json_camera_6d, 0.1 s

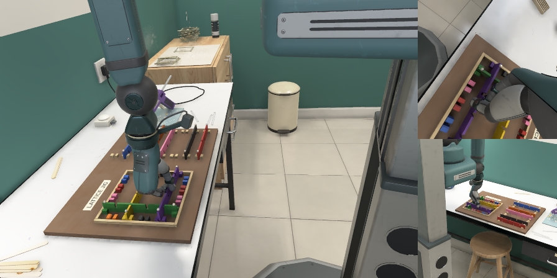R -104 108 674, 21 41 89, -26 90 -36, 0, tips 37 46 120, 20 46 121, 6 40 64. Base. Camera 1219, -8 -86 -50
{"arm": {"position": [-0.104, 0.108, 0.674], "rotation": [0.942, 0.160, -0.295, -0.264, 0.896, -0.357], "gripper": 0.000, "thumb": [0.037, 0.046, 0.120], "index": [0.020, 0.046, 0.121], "middle": [0.006, 0.040, 0.064]}, "base": [0.000, 0.000, 0.000]}

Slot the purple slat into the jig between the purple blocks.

{"arm": {"position": [-0.104, 0.111, 0.675], "rotation": [0.942, 0.160, -0.295, -0.264, 0.896, -0.357], "gripper": 0.000, "thumb": [0.034, 0.046, 0.121], "index": [0.020, 0.046, 0.120], "middle": [0.006, 0.040, 0.064]}, "base": [0.000, 0.000, 0.000]}
